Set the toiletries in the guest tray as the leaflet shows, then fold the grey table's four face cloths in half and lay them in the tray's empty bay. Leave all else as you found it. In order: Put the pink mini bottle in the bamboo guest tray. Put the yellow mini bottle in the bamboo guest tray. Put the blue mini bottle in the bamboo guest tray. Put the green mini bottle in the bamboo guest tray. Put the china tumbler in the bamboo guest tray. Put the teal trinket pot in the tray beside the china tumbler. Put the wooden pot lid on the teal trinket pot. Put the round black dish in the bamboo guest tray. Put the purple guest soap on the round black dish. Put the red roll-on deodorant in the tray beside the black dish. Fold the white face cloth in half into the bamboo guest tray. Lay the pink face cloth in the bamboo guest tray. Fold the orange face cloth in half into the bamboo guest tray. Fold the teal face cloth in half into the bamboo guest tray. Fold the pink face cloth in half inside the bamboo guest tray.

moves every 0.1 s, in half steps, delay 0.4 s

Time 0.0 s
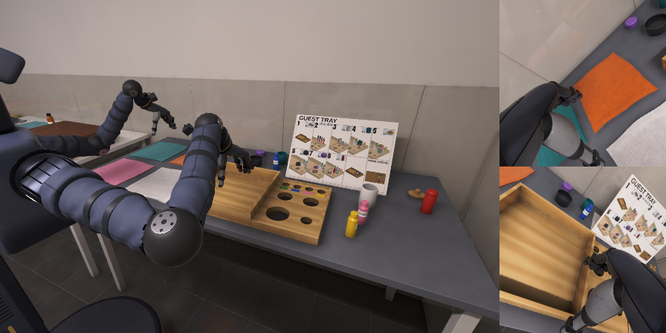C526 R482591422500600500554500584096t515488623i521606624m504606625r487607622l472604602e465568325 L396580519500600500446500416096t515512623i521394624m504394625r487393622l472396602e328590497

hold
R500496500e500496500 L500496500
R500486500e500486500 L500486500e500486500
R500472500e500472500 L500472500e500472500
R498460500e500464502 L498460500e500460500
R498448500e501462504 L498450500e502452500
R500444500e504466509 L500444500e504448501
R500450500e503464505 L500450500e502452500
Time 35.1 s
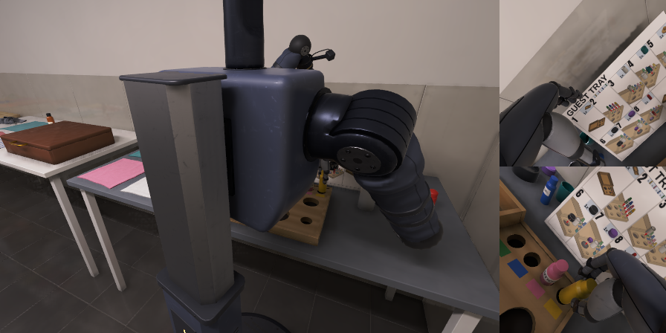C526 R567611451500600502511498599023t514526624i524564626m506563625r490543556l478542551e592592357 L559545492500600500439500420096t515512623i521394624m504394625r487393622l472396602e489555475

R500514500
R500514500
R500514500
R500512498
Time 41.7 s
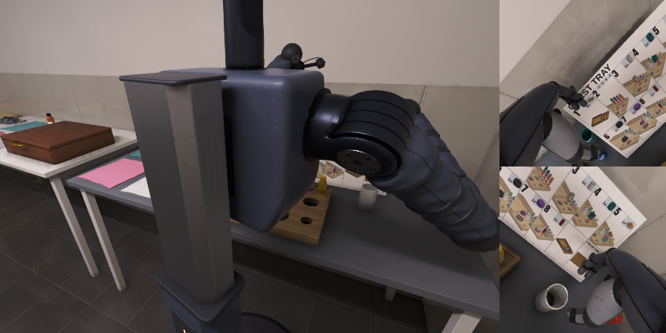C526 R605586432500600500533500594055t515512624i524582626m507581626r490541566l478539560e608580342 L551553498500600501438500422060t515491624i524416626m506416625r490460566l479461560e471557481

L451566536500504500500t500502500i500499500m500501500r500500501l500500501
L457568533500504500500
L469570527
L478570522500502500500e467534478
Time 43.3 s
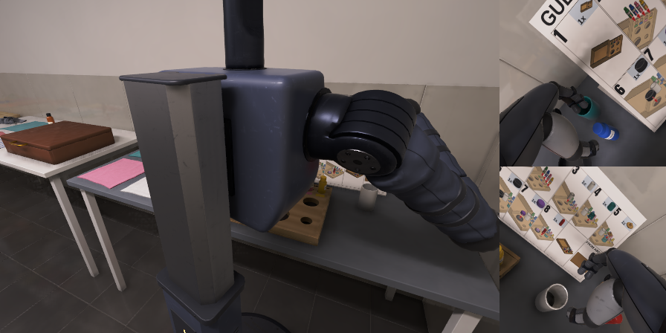C526 R605586432500600500533500594055t515512624i524582626m507581626r490541566l478539560e608580342 L529600516500600500433500426054t515488624i524419626m506419625r490460566l479461560e441577471

L500530500
L500540500
L500548500
L500550500
L500546500
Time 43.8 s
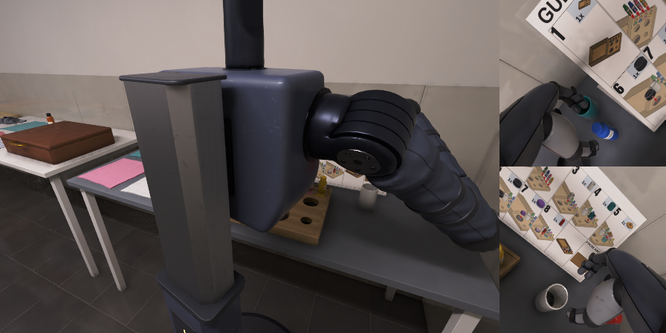C526 R605586432500600500533500594055t515512624i524582626m507581626r490541566l478539560e608580342 L529603516500600500433500426054t515488624i524419626m506419625r490460566l479461560e441578470

L498542500
L500532500
L500522500
L500510498
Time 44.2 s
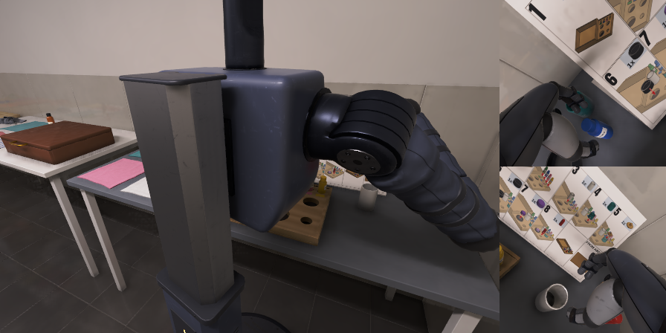C526 R605586432500600500533500594055t515512624i524582626m507581626r490541566l478539560e608580342 L529612516500600500433500426054t515488624i524419626m506419625r490460566l479461560e440581468

hold
hold
hold
Lt500495500i500505500m500505500
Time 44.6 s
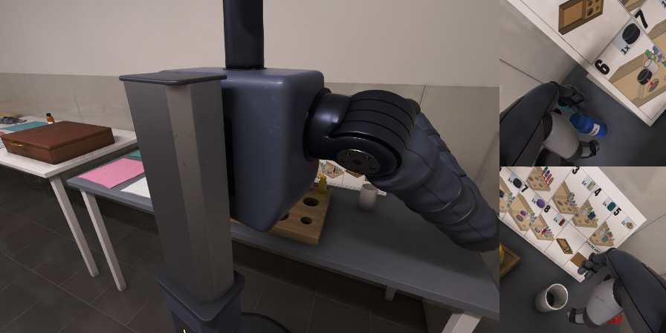C526 R605586432500600500533500594055t515512624i524582626m507581626r490541566l478539560e608580342 L529618516500600500433500426054t515488624i524419626m506419625r490460566l479461560e440583466

hold
Lt500495500i500505500m500505500
Lt500496500i500506500m500505500
Lt500496500i500506500m500505500
Lt500496500i500506500m500505500
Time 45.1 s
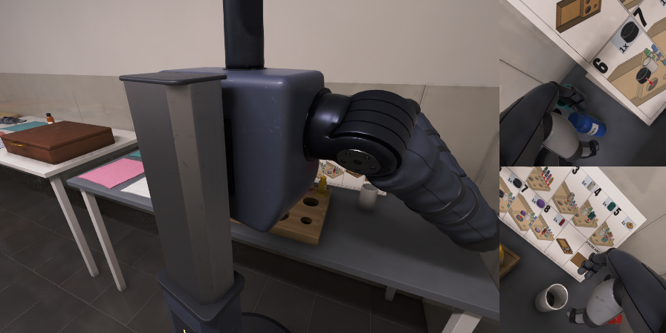C526 R605586432500600500533500594055t515512624i524582626m507581626r490541566l478539560e608580342 L529619516500600500433500426050t515486624i524421626m506421625r490460566l479461560e440583466

Lt500496500i500506500m500505500
Lt500496500i500506500m500505500
Lt500496500i500506500m500505500
Lt500495500i500506500m500505500
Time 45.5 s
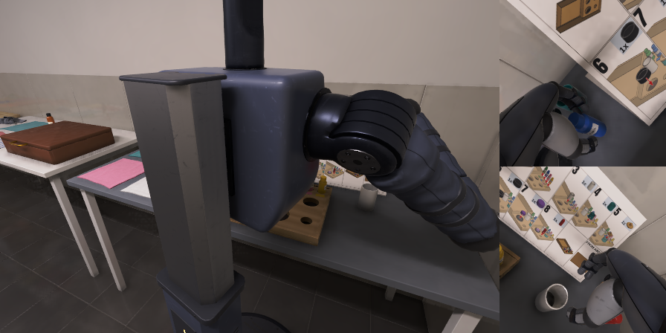C526 R605586432500600500533500594055t515512624i524582626m507581626r490541566l478539560e608580342 L529619516500600500433500426038t515481625i524428626m506428625r490460566l479461560e440583466

Lt500495500i500506500m500505500
Lt500499500i500501500m500505500
Lt500495499i499504499m500502499l500500499
Lt501488497i499506498m500504498r500499498l501500497
